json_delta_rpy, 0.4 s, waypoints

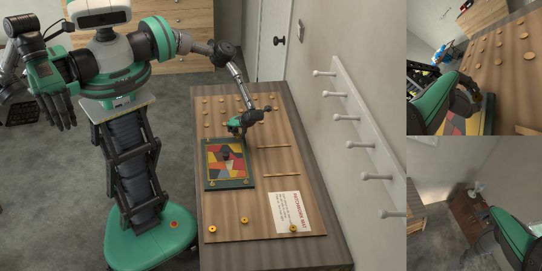R 507 -306 691, 0 0 -100, 100 0 0, 96, tips 15 -12 123, 21 106 124, 4 106 125, -13 107 122, -28 104 102. L 266 434 64, -5 0 -100, 100 7 -5, 22, tips 14 -26 124, 24 -64 126, 6 -63 125, -10 -40 59, -21 -39 53. Base. Camera 1401 -437 1319, -64 39 -66, 54 84 -4

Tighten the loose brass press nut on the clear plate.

{"right": {"position": {"x": -0.2, "y": 0.4, "z": -0.5}, "rotation": {"roll": 0.1, "pitch": 0.0, "yaw": 0.0}}, "left": {"position": {"x": 0.6, "y": 0.0, "z": -0.3}, "rotation": {"roll": 0.0, "pitch": -0.1, "yaw": 53.6}, "grip": 0.29, "thumb": {"thumb_x": 0.0, "thumb_y": 2.7, "thumb_z": 0.0}, "index": {"index_x": -0.2, "index_y": -3.0, "index_z": 0.0}, "middle": {"middle_x": 0.0, "middle_y": -2.6, "middle_z": -0.3}, "ring": {"ring_x": -0.1, "ring_y": -0.1, "ring_z": 0.3}, "little": {"little_x": 0.7, "little_y": 0.1, "little_z": 0.1}}, "base": {"forward": 0.5, "left": -0.1, "turn_left": 0.0}}
